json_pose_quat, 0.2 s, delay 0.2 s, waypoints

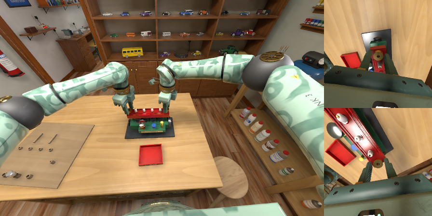R 530 -56 176, 0 -1 -100, 92 -39 0, 35. L 533 144 173, 0 0 -100, 92 -39 0, 35. Base. Camera 128 -5 592, 69 -5 -72, -7 -100 0
{"right": {"position": [0.530, -0.056, 0.176], "rotation": [0.002, 0.834, 0.551, -0.002], "gripper": 0.035}, "left": {"position": [0.533, 0.144, 0.173], "rotation": [0.001, -0.833, -0.553, 0.000], "gripper": 0.035}, "base": [0.000, 0.000, 0.000]}

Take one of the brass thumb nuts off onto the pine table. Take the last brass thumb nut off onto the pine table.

{"right": {"position": [0.530, -0.056, 0.187], "rotation": [-0.003, 0.878, 0.478, -0.004], "gripper": 0.034}, "left": {"position": [0.534, 0.144, 0.185], "rotation": [0.001, -0.875, -0.484, 0.002], "gripper": 0.034}}
